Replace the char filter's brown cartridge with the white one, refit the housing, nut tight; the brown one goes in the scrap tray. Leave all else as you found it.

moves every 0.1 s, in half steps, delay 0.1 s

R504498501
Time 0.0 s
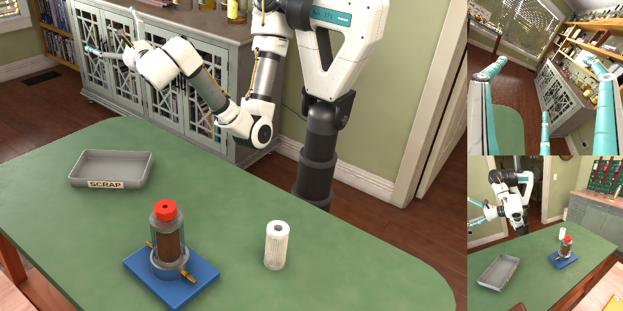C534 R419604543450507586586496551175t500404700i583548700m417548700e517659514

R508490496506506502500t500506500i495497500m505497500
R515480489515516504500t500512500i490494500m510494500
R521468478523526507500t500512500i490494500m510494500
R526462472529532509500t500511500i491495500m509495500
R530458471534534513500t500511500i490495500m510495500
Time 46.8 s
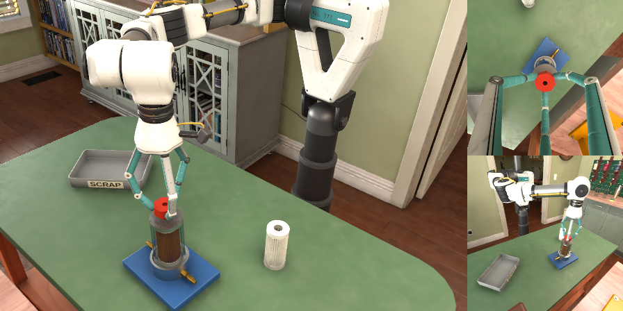C534 R469636403500600500453500412038t500475699i522513699m478513699e462575492

R503492503
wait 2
Rt500511497i488491496m512491496
R503492503500504500500t500504499i496497499m504497499
R503492503500508500500t500499500i501500500m499500500
R503492503500518500500t500499500i501500500m499501500
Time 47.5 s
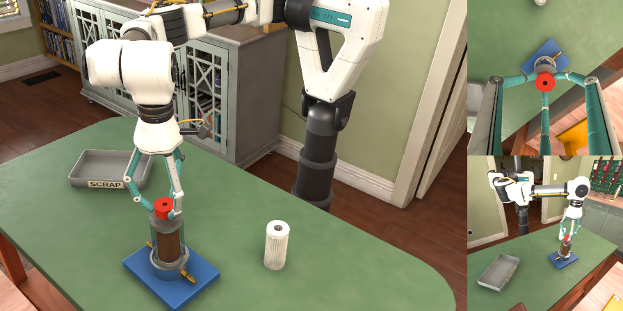C534 R469636403500600500458500409039t500475699i523513699m478513699e461575492

R503494500500544500500t500498500i501501500m498500500
R503496500502576501500t500498500i501501500m498500500
R506498500502606501500t500494500i504503500m495502500e508512494
R506500500500626500500
R504500501499638502500t500496500m496502500
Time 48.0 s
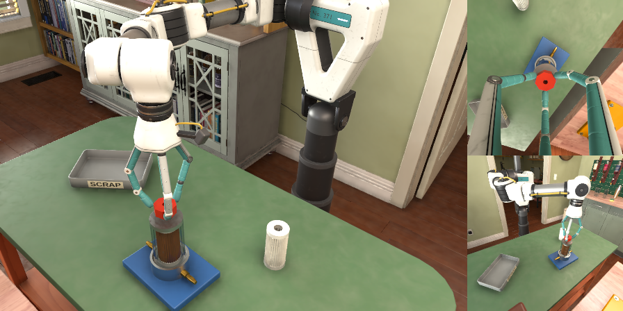C534 R468635403500600500427500431047t500470699i526515700m475515699e462575491

R502498501499642502500
R502498501502642501500
R504500501500642500500
R506500500500642500500
R506500500499642502500
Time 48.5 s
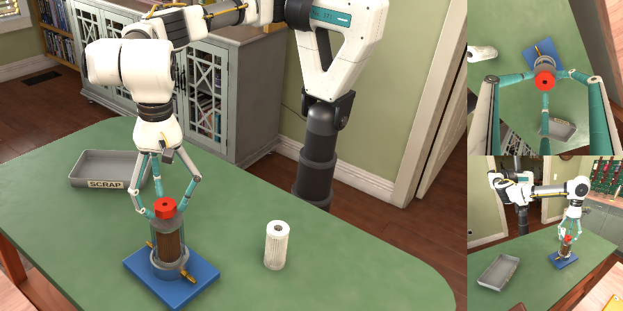C534 R468636403500600500407500536055t500467699i529517700m471517699e462578491

R503498500499642502500
R503500500500642500500
R503500500500644500500
R504500501500642500500e505514494
R504498501500630500500
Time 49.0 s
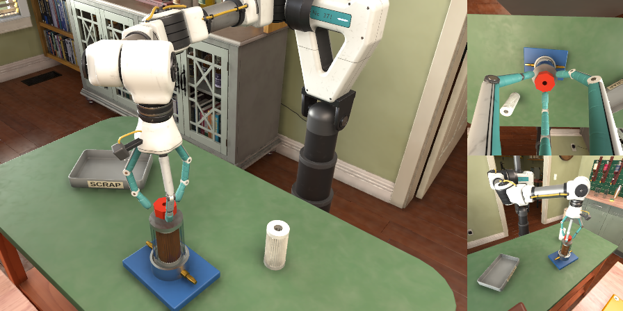C534 R468636403500600500484500599055t500467699i529517700m471517699e462579491

R504498501500612500500
R504498501500574500500
R503498500502538501500
hold
hold
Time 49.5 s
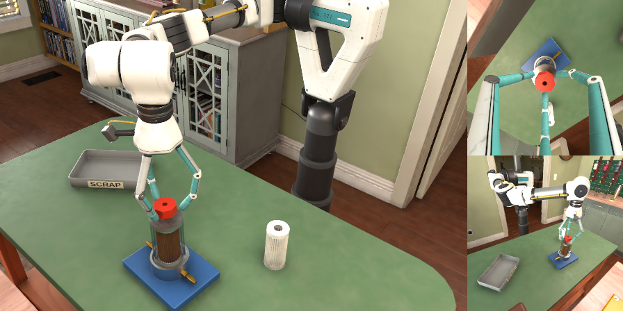C534 R468636403500600500545500590055t500467699i529517700m471517699e463580490

R504498501
Rt500502500i497498500m502499500
Rt500505500i495497500m504497500
hold
Rt500504500i495497500m504497500
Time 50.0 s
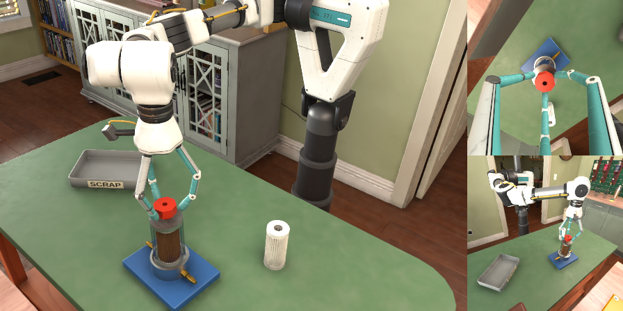C534 R468636403500600500545500589047t500470699i525515700m473515699e463580490

R503498503499498502500t500504500i495497500m504498500
R503498503499496502500t500504500m504498500
R503498503500488500500t500501500i498499500m502500500
R503498500500460500500t500505499i492495498m508496498
R503498500500426500500t500511497i486491495m515492495
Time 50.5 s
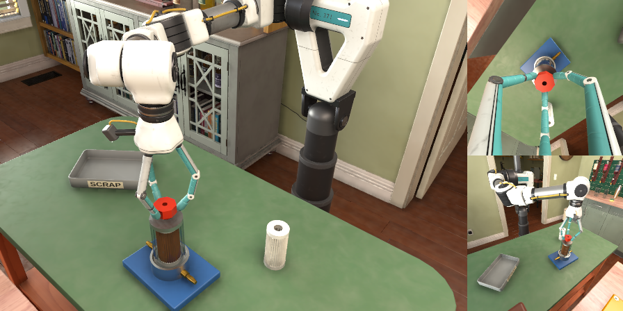C534 R468636403500600500541500591041t500473700i522513700m476513700e462580491

R503498500500392500500t500514496i483489494m519490494
R504496501500372500500i483488494
R504496501500362500500
R504496501500358500500m517491495
R504496501500358500500
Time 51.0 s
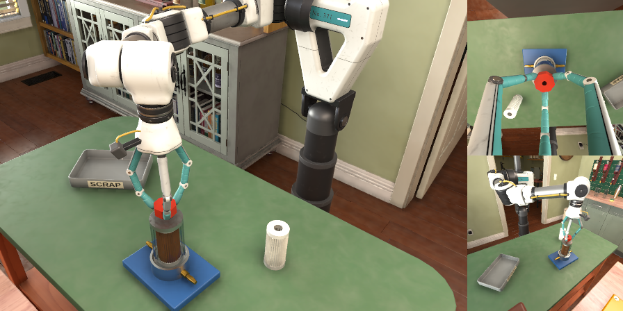C534 R468636403500600500452500588038t500474699i521513700m478512699e462578491

R504496501500358500500
R504496501500358500500
R504496501500356500500
R505496504500356500500e502500494
R505496504500356500500
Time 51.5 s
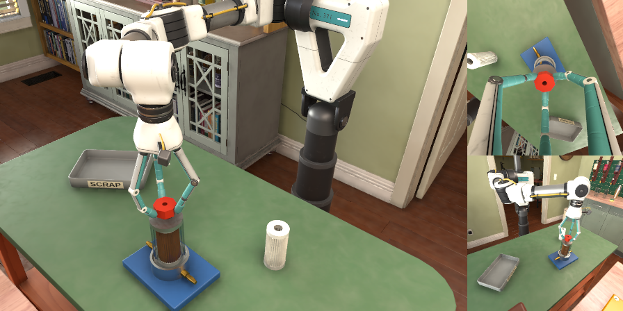C534 R468636403500600500400500502038t500474699i521513700m478513699e462577491

R505496504500358500500
R503494503500360500500
R503492503502368501500
R503492503502384501500i483488494m515489495
R503492503502422501500
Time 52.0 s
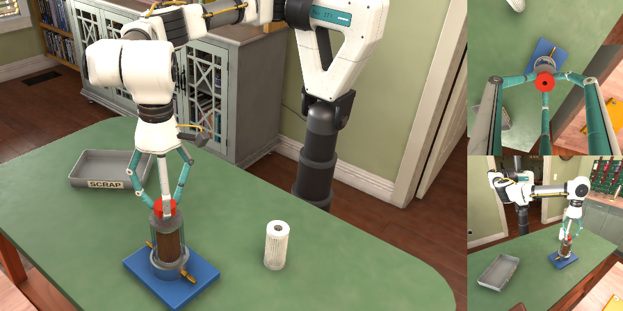C534 R469636403500600500443500418038t500474699i521513700m478513699e462576491

R502492504500460500500
hold
R502492504
hold
Rt500510497i487490495m512492496
Rt500503499i496497499m504497499
R502492504500504500500t500499500i501500500m499500500
R503492503500508500500t500499500i501500500m499500500
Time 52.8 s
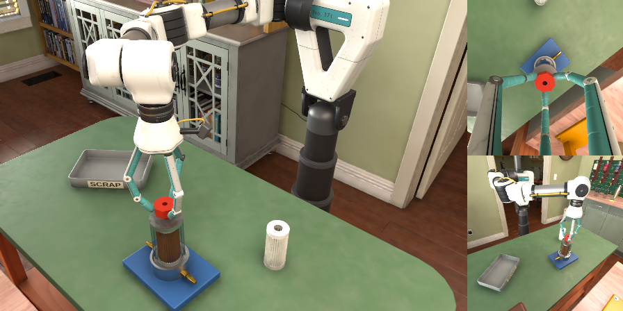C534 R469636403500600500459500409040t500474699i523514700m478514700e461575492

R503494503500518500500t500498500i501500500m498500500
R504496501502544501500t500497500i501500500m498501500
R503498500502574501500t500494500i505503499m495502499
R503498500500604500500i506504499m495502500
R503498500500626500500i504502499
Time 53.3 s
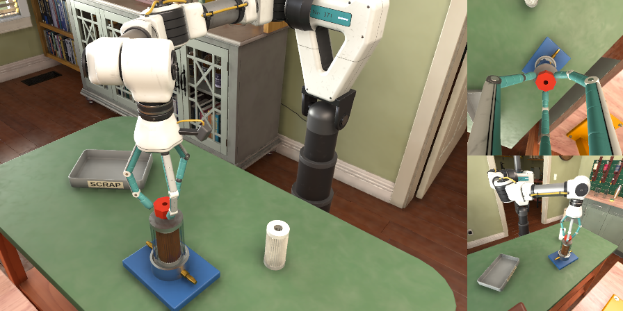C534 R468635403500600500440500420047t500470699i526515700m474515699e462575491

R503500500499636502500
R504500501499642502500e503516497
R504500501499642502500t500499501
R504500501500642500500
R503498500500642500500i499500500
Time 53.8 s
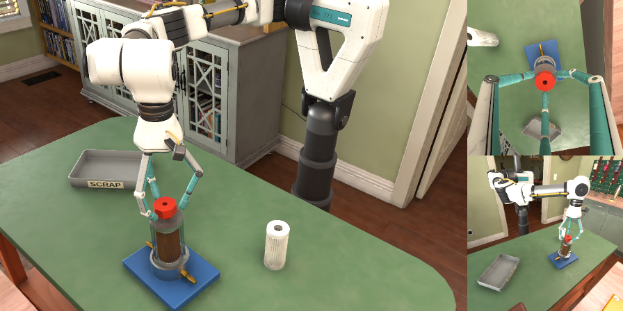C534 R468636403500600500401500514055t500466700i530517699m471517700e462578491

R503498500500642500500
R504500501500644500500
R504500501500642500500
R504500501500642500500
R503498500499640502500
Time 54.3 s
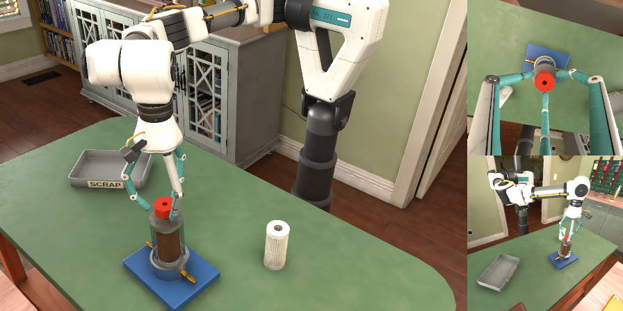C534 R468636403500600500462500593055t500466700i529517699m471517700e462579491

R504498501500630503500
R504498501502610501500
R504498501500572500500
R503498500500536500500
R503498500500512500500
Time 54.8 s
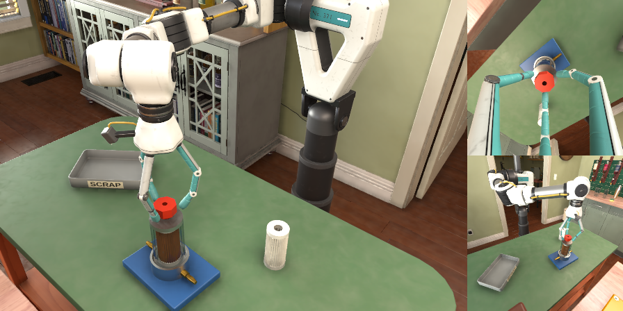C534 R469636403500600500540500592055t500466700i529517699m471517700e462580491

hold
R504498501
Rt500504500i498499501m503498500
Rt500506500i496498501m504497500
R504498501t500506500i496497500m504497500
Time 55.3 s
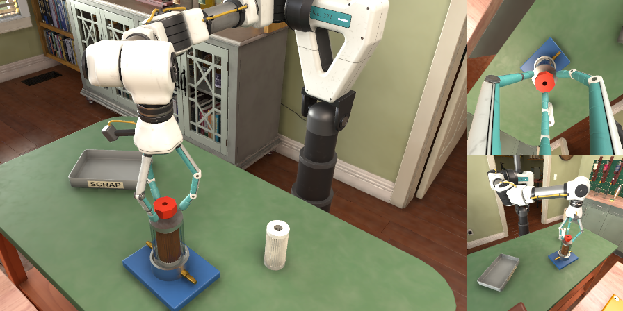C534 R468636403500600500543500590051t500468700i528517700m473516700e462580491

Rt500506500i495497500m505498500
R506498500500498500500t500506500i495497500m505498500
R504498501500496500500t500501500i495497500m501500500
R504498501500488500500t500502499i499499499m501499499
R504498501500460500500t500508498i492495498m508495498
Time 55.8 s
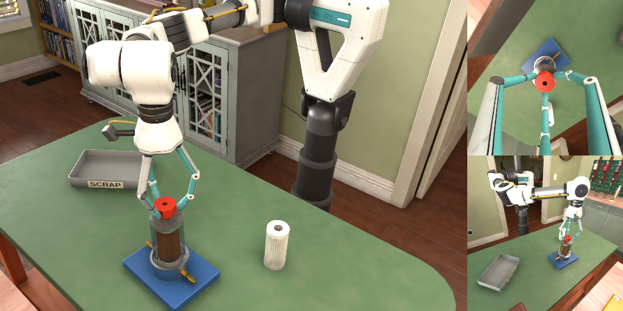C534 R469636403500600500541500591041t500473700i523513700m476514700e462580491

R504498501500428500500t500513496i488493496m514492496
R504498501500394500500i488492496
R504496501500374500500i488492496e503500497
R504496501500362500500t500513497i486491496m514492496
R504496501500358500500t500515496i485490495m516491495
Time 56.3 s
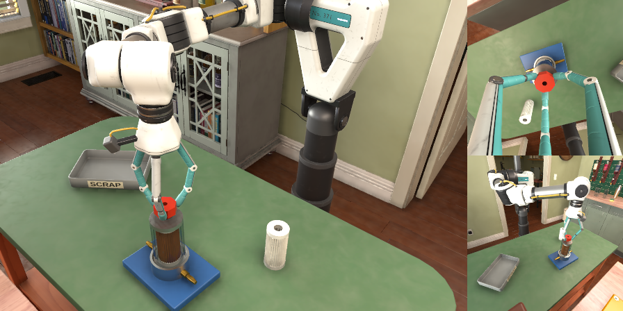C534 R468636403500600500480500598038t500474699i522513699m478513699e462579491

R504496501500358500500t500516496i483489494m517490494
R504496501500358500500
R504496501500358500500m516489495
R503496503500356500500i483488494
R503496503500356500500
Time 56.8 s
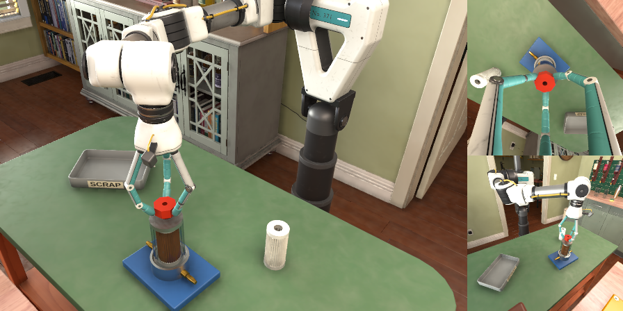C534 R468636403500600500405500532038t500475699i522513699m478513699e462577491

R503496503500356500500
R503496503500358500500
R503494503500360500500
R504494501500370500500
R504492501501386498500
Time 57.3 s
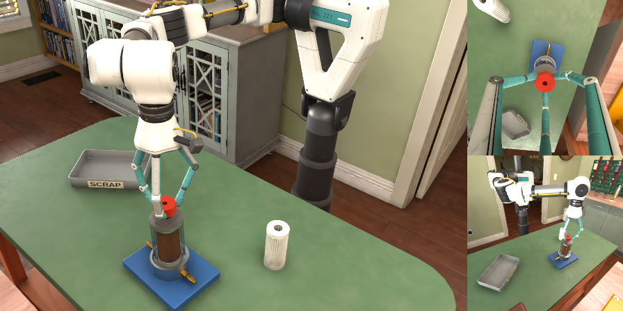C534 R469636403500600500424500435038t500475699i522513699m479514699e462575491

R503494503501424498500
Rm516487494
hold
hold
hold
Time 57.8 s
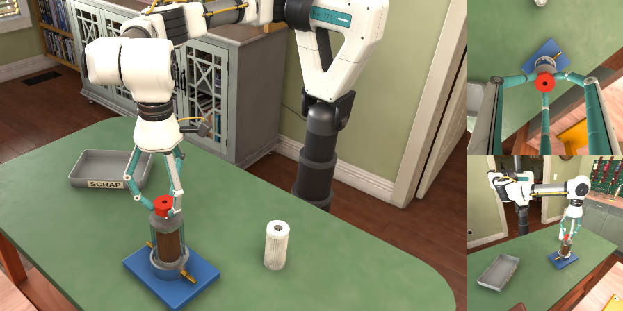C534 R469635403500600500458500409038t500475699i522513699m478513699e462575491

R503482503
R499468504499504502500
R490464515499516502500
R479476524499528502500
R469496534500538500500
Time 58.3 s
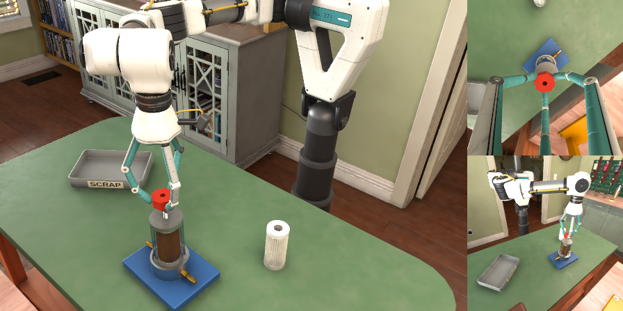C534 R467631405500600500452500413038t500475699i522513699m478513699e460573493

R460510537501544498500
R459520542501548498500e470524538
R459522542502548501500e472528539
R461526543502548501500
R459526542502548501500
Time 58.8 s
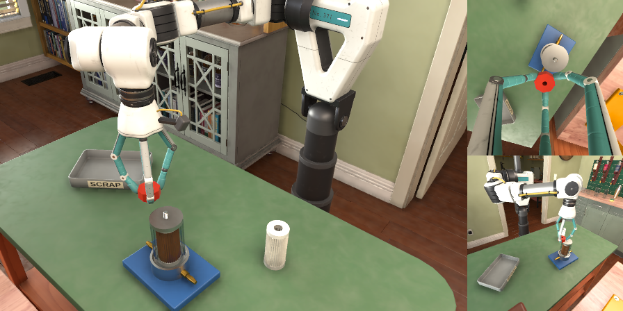C534 R458635413500600500425500434038t500475699i522513699m478513699e454577501

R459528542500548500500
R459532542500548500500
R459542542500548500500
R459552542500548500500
R461572540500546500500
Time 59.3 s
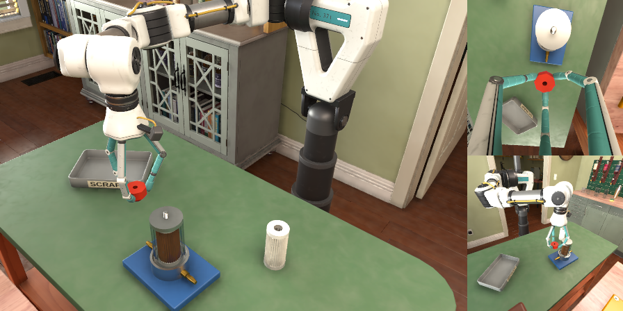C534 R448643422500600500407500464038t500475699i522513699m478513699e448582511

R462592539500544500500
R470610532502536501500t500515496i484487494m516487494
R479620524502526501500
R491612513499514502500
R498600506
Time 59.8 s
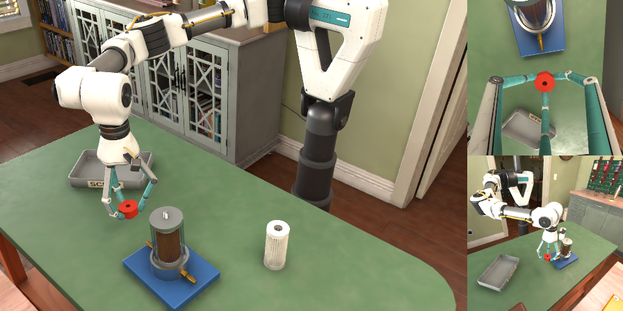C534 R442666428500600501401500488038t500475699i522512699m478513699e446593517

R502578501499502502500
R503560500
R503542500
R504532501
R504518501
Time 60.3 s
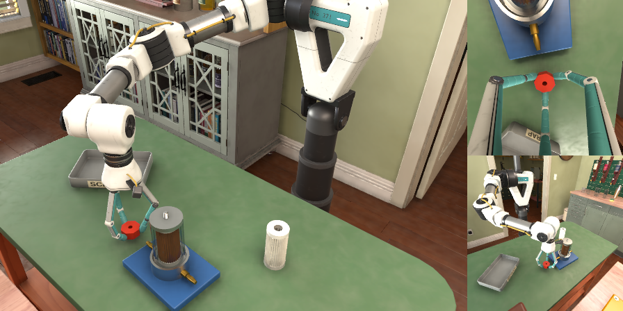C534 R441679428500600500401500489038t500475699i522512699m478513699e448598517

hold
Rm515486494
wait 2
Rt500508499i492494498m508493498
Rt500501500i500500501m500501500
R504500501t500499500i501500500m499501500
Rt500499500i501501500m499501500
Rt500498500i502501500m499500500
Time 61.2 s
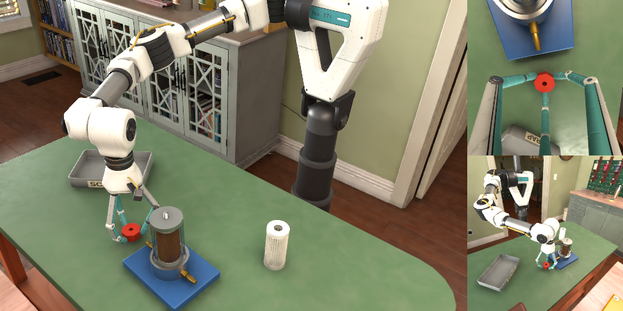C534 R441680428500600500401500489041t500473700i523513700m476514699e448599517

Rt500497500i502501500m498501500
Rt500491500i508504500m493504500
R503496500t500487500i512506500m488506500
Rt500484500i515508500m486508500
Rt500484500i515509500m485509500
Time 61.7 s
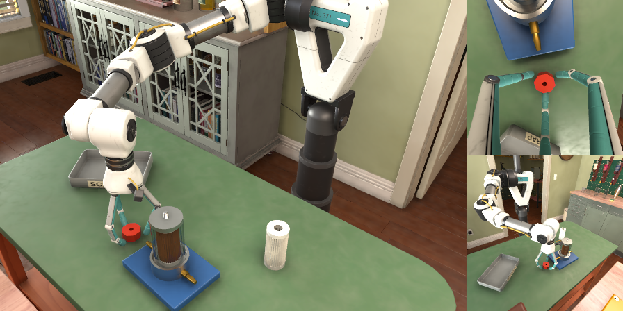C534 R441681429500600500401500489059t500463700i531518700m469518699e448600517

Rt500484500i515509500m485509500
hold
hold
hold
hold
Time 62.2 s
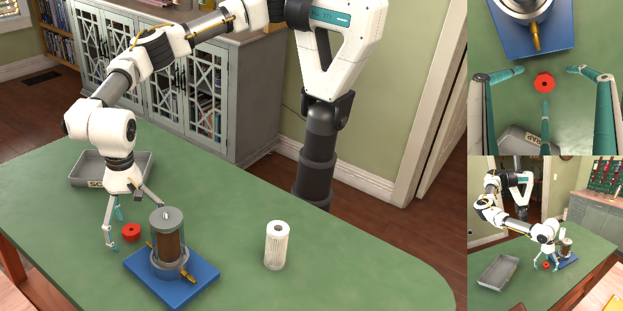C534 R441680428500600500401500489103t500442700i550529700m450529699e448599517

R504496501
R504494501
R504490501
R502476501
R503456500
R503428500
R504400501
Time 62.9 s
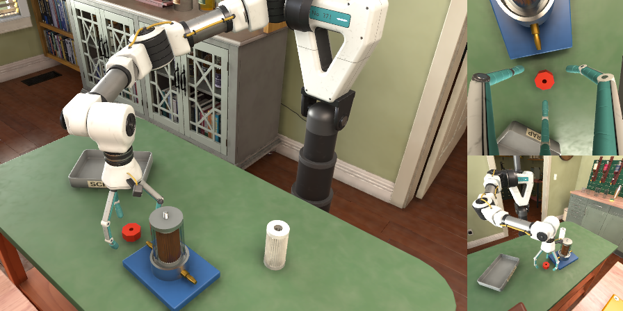C534 R441674428500600500401500489103t500442700i550529700m450529699e447597518

R503380500
R503366500
R510374495497508500500
R520392488493518502500
R534418479486530504500
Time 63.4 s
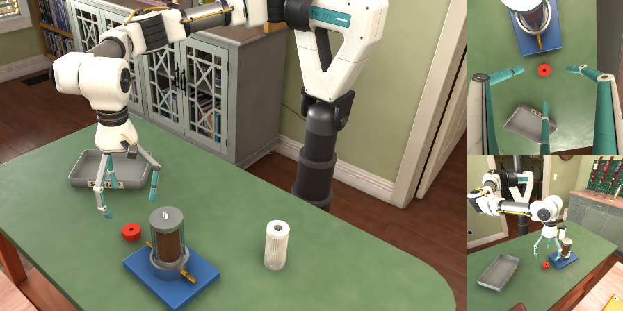C534 R442649428499600498400499493103t500442700i550529700m450529699e445585518

R542440473483538504500
R544456469480542504500
R546466468479542503500
R546470468479542503500e500508503
R546474468477542502500e502514501
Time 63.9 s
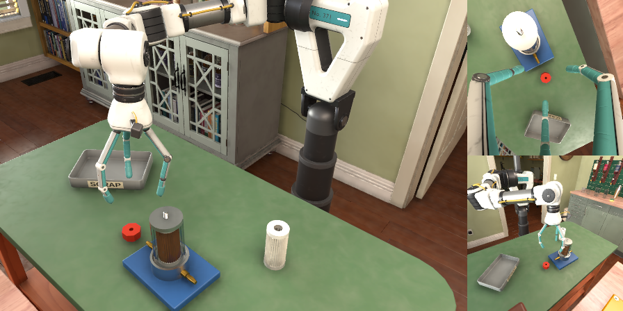C534 R450639420494599485402497522103t500442700i550529700m450529699e444583518

R547476469477542499500e503512497
R546474468476542498500
R546474468476542498500
R547476469476542498500
R547478469475542495500
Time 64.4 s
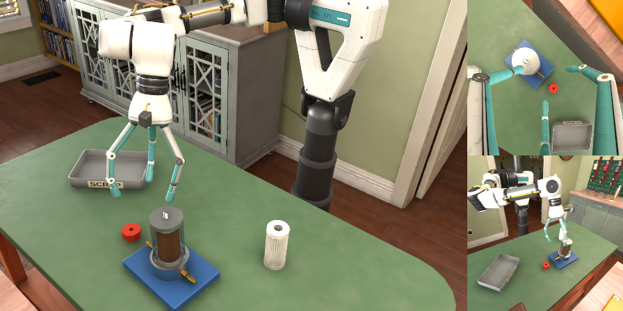C534 R459634413488595471414504551103t500442700i550529700m450529699e445585517

R546482468474540494500
R543486471475538492500
R540490471477536493500
R536498476480530493500
R530512481484524494500
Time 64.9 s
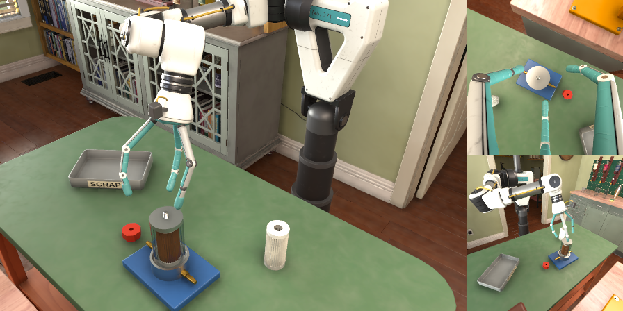C534 R467631406483590459432519570103t500442700i550529700m450529699e446587515

R520518488488514495500
R511514493494508498500
hold
hold
hold
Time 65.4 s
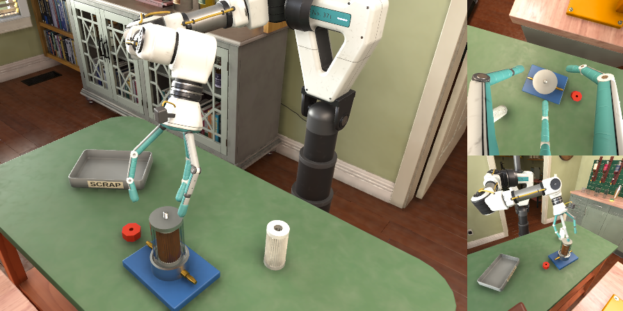C534 R469634404482588456437524574103t500442700i550529700m450529699e447590515

R503522500t500504500i496498500m504497500
R503546500
R503566500t500505500i496498500m505497500
R503566500t500505500i496498500m505498500
R503558500t500505500i496497500m505498500
R504546501t500505500i496497500m504498500
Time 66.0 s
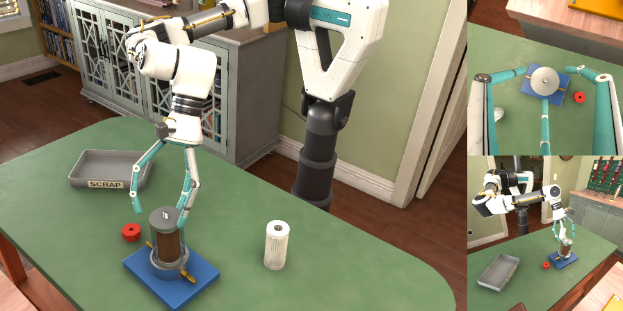C534 R469645404482588456437524574090t500449700i545526700m456525699e447595516

R504528501t500505500i496497500m504497500
Rt500505500i496498500m504497500
Rt500505500i495498500m504497500
Rt500505500i495498500m504498500
Rt500505500i496498500m504498500
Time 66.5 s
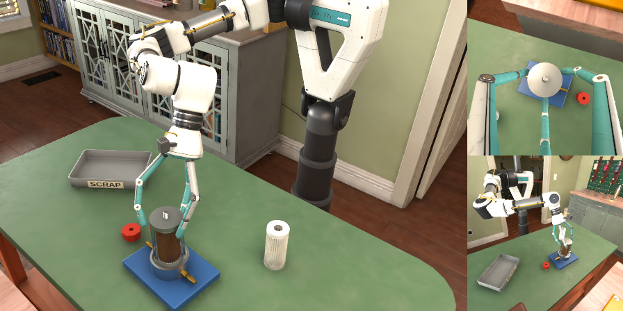C534 R469650404482588456437524574074t500457700i538522700m462521699e448597517

Rt500505500i496497500m504498500
Rt500501500i496497500m501500500
Rt500503499i496498499m504498499
R501496498506500500500t500511498i488493498m513492498
R503492497510500498500t500518496i480488495m521487495
R503484497t500520496i477486494m524486494
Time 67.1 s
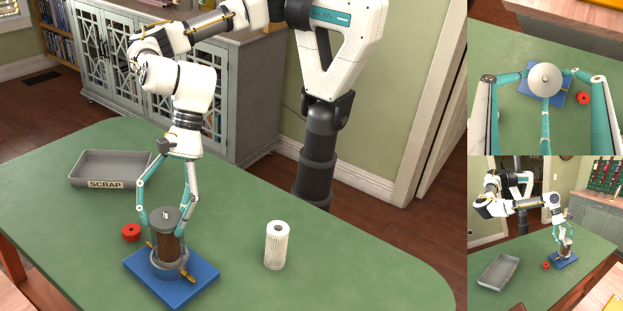C534 R469650404482589458437522575066t500461699i534520699m466520699e448597515

R503476500505500497500
R503462503501500498500i478485494
R504446501
R503422500
R504398501
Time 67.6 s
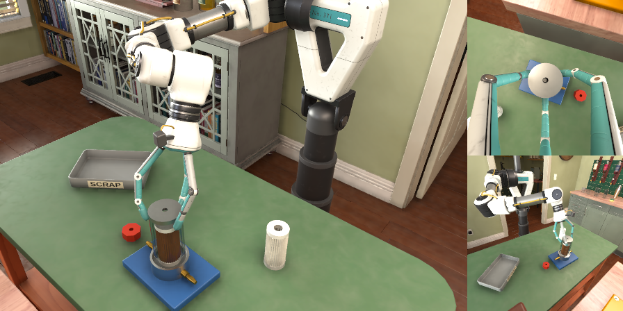C534 R469642404484590460437521575065t500462699i533521699m466520699e448592514

R504380501
R504372501
R506376500
R503392500
R504428501
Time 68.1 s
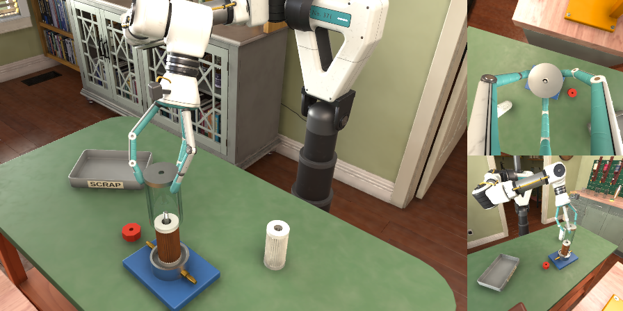C534 R469617404484590460437522575065t500462699i533521699m466520699e448579510

hold
R504488501
hold
hold
R513496524
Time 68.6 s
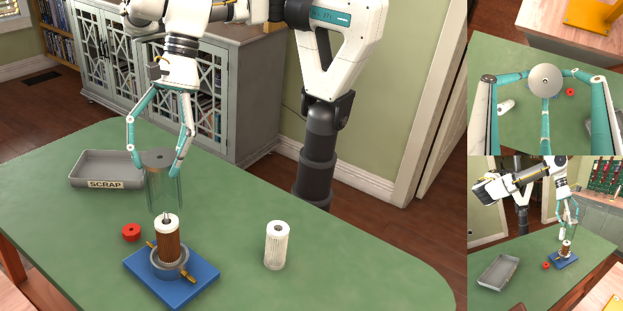C534 R469613404484590460437522575065t500462699i533521699m466520699e448577510

R523496551i478484494
R532500583e474518552
R538506601500502500500e471524562
R538534601
R535564588
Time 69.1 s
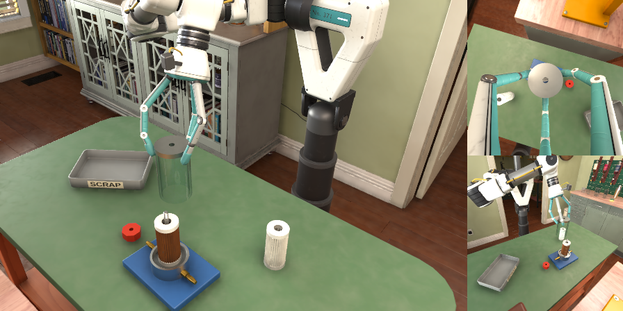C534 R474615419483590460438522575065t500462699i534520699m466520699e444580519

R530590573
R526602562
R523606556
R523608553
R519610545
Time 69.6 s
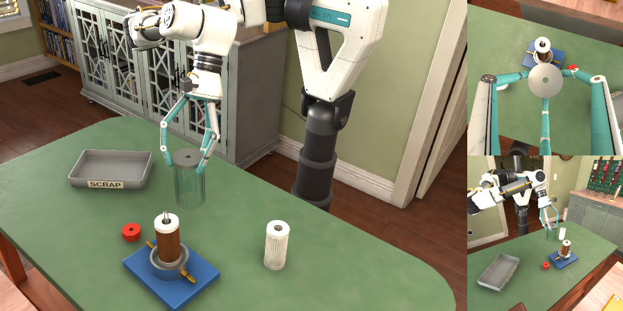C534 R479636433483590460438522576065t500462699i534520699m466520699e441592531

R517608536
R512596523
R510582513
R505564507
R505550504
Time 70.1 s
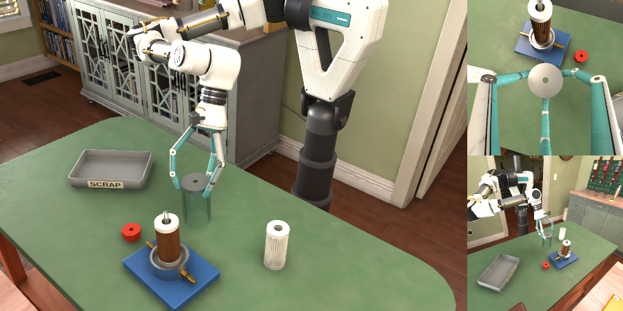C534 R481656438483590460438522576065t500462699i534520699m466520699e442602538

R504536501
R504524501
R504514501
Rt500517497i479483494m522486494
R503502500
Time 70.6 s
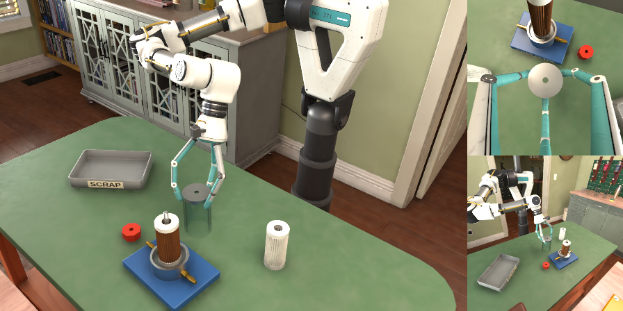C534 R481662439483590460438522575065t500462699i534520699m467520699e442605539

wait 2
Rt500509499i488492498m511493498
R504500498t500501500i499500500m500500501
Rt500499500i501501500m499500500
R504498501t500499500i501501500m499501500
R504494501t500498500i501500500m499501499
R505486504t500497500i502501500m498501500
